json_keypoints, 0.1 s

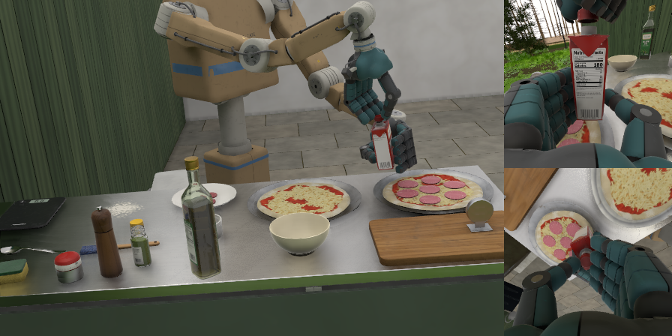R 706 -52 256, 8 13 -99, -99 -6 -9, 16, tips 0 -27 180, 43 15 184, 14 15 184, -14 15 184, -43 15 184. L 718 -26 115, 52 -85 -7, -85 -51 -14, 41, tips 0 38 180, 43 -29 183, 14 -29 183, -14 -29 183, -43 -29 183. Camera 1755 -1454 741, -71 62 -34, 68 73 -10
{"right": {"points": [696.6, -67.4, 374.2, 724.3, -51.1, 257.2, 688.4, -53.1, 254.0], "thumb": [0.0, -27.3, 180.5], "index": [42.7, 14.7, 183.6], "middle": [14.2, 14.7, 183.6], "ring": [-14.2, 14.7, 183.6], "little": [-42.7, 14.7, 183.6]}, "left": {"points": [656.1, 76.6, 123.1, 692.1, -41.3, 110.9, 744.2, -10.4, 119.3], "thumb": [0.0, 37.6, 179.6], "index": [42.7, -29.4, 183.4], "middle": [14.2, -29.4, 183.4], "ring": [-14.2, -29.4, 183.4], "little": [-42.7, -29.4, 183.4]}}

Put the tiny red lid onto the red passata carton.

{"right": {"points": [697.4, -67.6, 372.6, 717.9, -51.9, 255.0, 696.6, -53.1, 253.0], "thumb": [0.0, -24.3, 179.6], "index": [42.7, 12.8, 183.2], "middle": [14.2, 12.8, 183.2], "ring": [-14.2, 12.7, 183.2], "little": [-42.7, 12.8, 183.2]}, "left": {"points": [656.1, 76.8, 123.5, 698.4, -37.3, 112.5, 737.8, -14.0, 118.8], "thumb": [0.0, 26.9, 177.3], "index": [42.7, -23.7, 182.0], "middle": [14.2, -23.7, 182.0], "ring": [-14.2, -23.7, 182.0], "little": [-42.7, -23.7, 182.0]}}
